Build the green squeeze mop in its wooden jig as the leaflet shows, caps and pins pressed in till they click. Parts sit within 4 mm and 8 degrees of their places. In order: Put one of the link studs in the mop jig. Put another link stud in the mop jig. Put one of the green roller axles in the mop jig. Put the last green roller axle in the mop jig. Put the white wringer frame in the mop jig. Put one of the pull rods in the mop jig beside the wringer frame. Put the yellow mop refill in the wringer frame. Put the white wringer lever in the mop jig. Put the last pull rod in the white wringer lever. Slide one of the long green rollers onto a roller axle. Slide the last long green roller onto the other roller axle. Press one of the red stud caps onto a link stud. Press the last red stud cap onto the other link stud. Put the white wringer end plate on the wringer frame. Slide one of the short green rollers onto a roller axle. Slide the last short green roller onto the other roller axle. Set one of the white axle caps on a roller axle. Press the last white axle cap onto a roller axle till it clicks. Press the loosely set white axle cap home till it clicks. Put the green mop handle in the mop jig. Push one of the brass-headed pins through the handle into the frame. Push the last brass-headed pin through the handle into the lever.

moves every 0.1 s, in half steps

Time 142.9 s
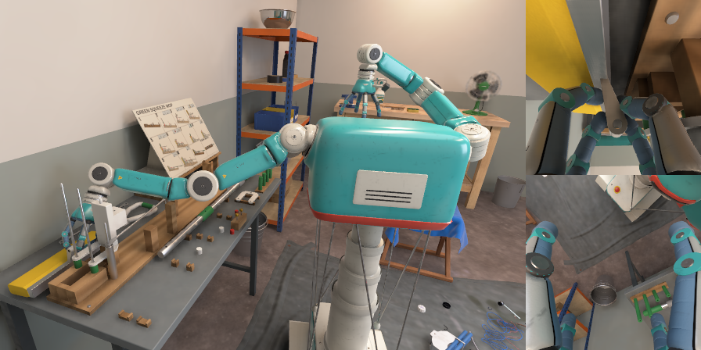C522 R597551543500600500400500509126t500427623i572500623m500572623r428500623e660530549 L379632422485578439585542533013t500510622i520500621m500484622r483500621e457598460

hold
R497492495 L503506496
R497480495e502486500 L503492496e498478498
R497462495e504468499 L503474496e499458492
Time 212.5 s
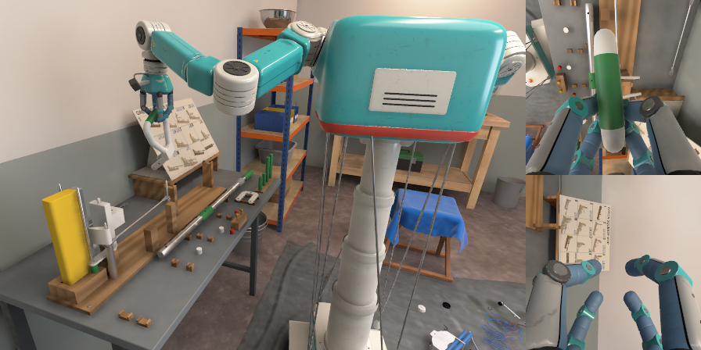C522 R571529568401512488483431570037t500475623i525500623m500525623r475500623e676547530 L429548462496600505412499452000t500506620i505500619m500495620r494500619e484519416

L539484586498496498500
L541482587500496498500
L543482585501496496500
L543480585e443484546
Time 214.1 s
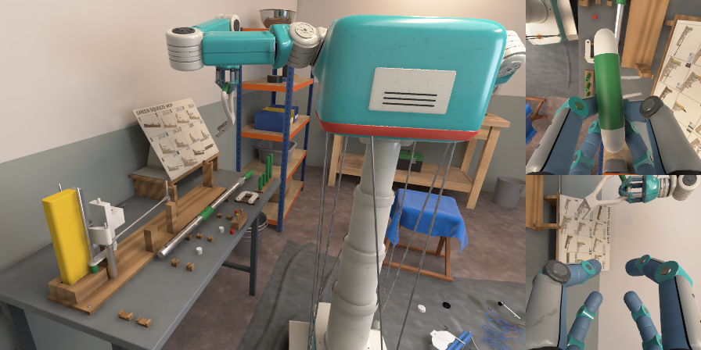C522 R571529568401512488483431570037t500475624i525500623m500525623r474500623e679543532 L468535529499600501417500444000t500506620i505500619m500495620r494500619e449501460

R497498495498500500500e520464524 L506496501
R485502491489506502500e504482513 L531492530500498498500
R470508486481510503500 L559486556498496498500
R455510480473514503500 L572484562498496498500
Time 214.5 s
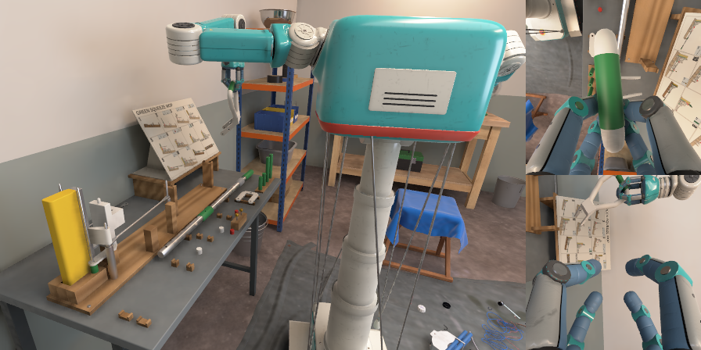C522 R567530567401510491486436576037t500475624i525500623m500525623r474500623e682539535 L475534536500600501418500443000t500506620i505500619m500495620r494500619e447496468

R444514473465518504500 L576486561498496498500
R434516470458522507500 L577486555
R429518467456522508500 L578486553500498498500
R433512465457518510500e462446540 L571486548499496496500
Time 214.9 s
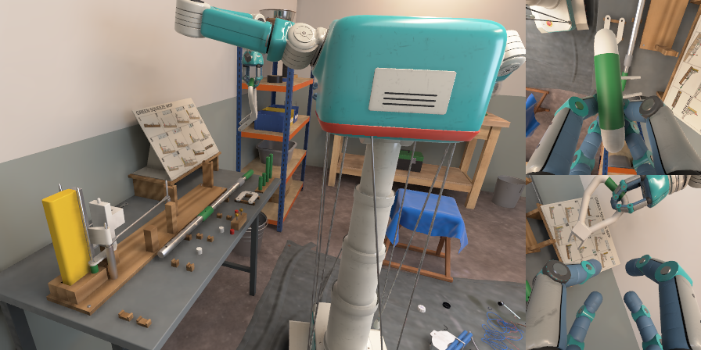C522 R553534562400504503501462592037t500475624i525500623m500525623r474500623e676537538 L492532550500600500419500441000t500506620i505500619m500495620r494500619e450477489

R441510469461516511500e456418551 L563488542
R445514476464518510500e445442533 L563488542500498498500
R444514473464518510500 L569488545500498498500
R448512472467516512500 L567488545500498498500
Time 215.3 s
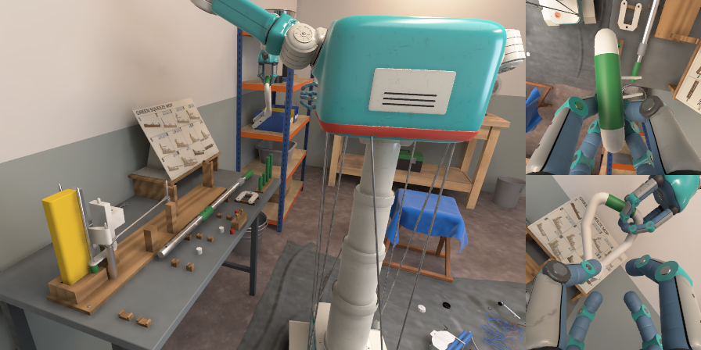C522 R541538557401499515515491598037t500475624i525500623m500525623r474500623e664523546 L506530561501600499421500439000t500506620i505500619m500495620r494500619e461459504

R458510476472512511500 L558490537498498498500
R465506481476510508500 L546490529500498498500
R470504484482508507500 L533492520500498498500
R480502488489504506500 L518494511
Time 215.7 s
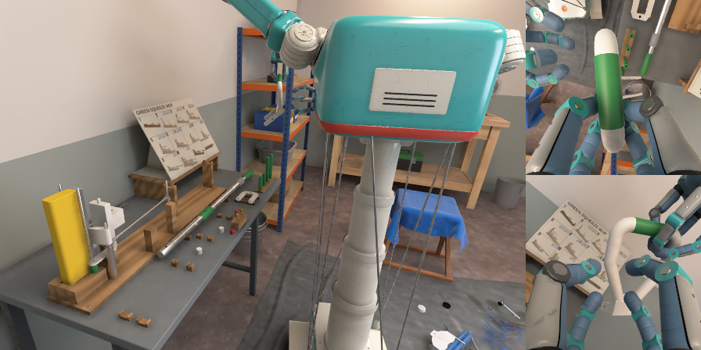C522 R533541554403495524523510597037t500475624i525500623m500525623r474500623e655529543 L517529568502600499422501438000t500506620i505500619m500495620r494500619e471452514

R491498492
hold
L499496496
hold
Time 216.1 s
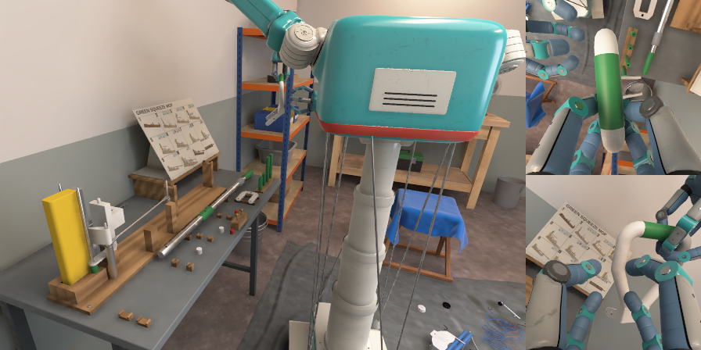C522 R531541553403495524523513596037t500475624i525500623m500525623r474500623e654531542 L518529569502600499422501438000t500506620i505500619m500495620r494500619e472451515

hold
hold
L499494494
hold
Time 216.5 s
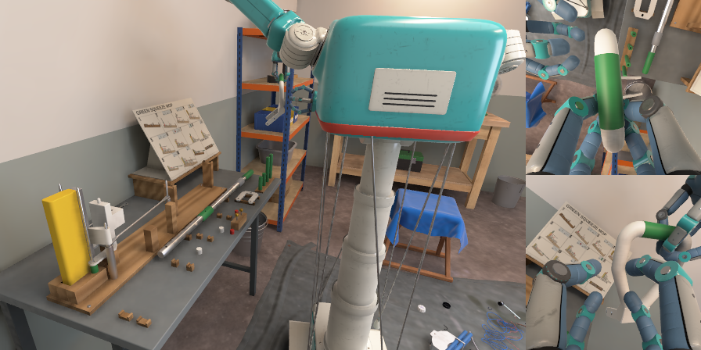C522 R532541553403495524523512596037t500475624i525500623m500525623r474500623e654531542 L518529569502600499422501438000t500506620i505500619m500495620r494500619e472451515

hold
hold
R496490497494500499500
R490484498488498500500
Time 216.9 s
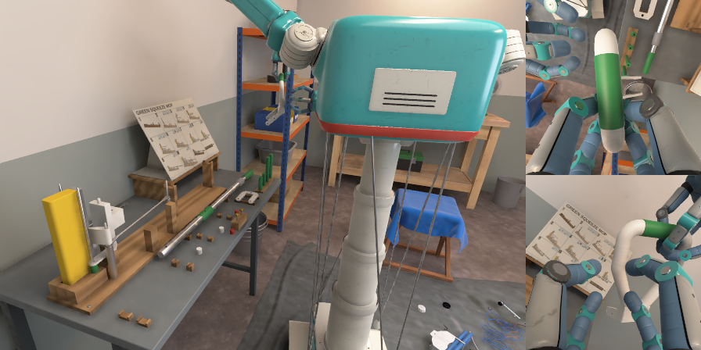C522 R531540554403495524523514596037t500475624i525500623m500525623r474500623e654530542 L518528569502600499422501438000t500506620i505500619m500495620r494500619e472451515

R484480499482496499500
R479480502480496498500
R473482503484496499500
R469484504488498498500
